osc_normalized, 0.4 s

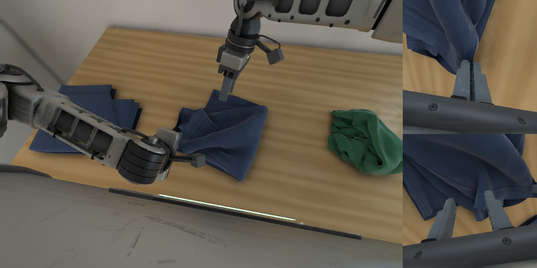R 440 -2 132, -26 10 -96, -92 28 28, 42. L 276 121 51, 47 1 -88, -87 19 -46, 3. Base. Head 10 62. Camera 103 11 501, 46 8 -88, 17 -99 0

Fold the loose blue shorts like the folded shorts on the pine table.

[0.009, 0.231, -0.141, 0.014, 0.096, -0.314, 0.24, 0.000, 0.000, 0.000, 0.000, 0.000, 0.000, 0.94, 0.000, 0.000, 0.000, 0.000, 0.000]
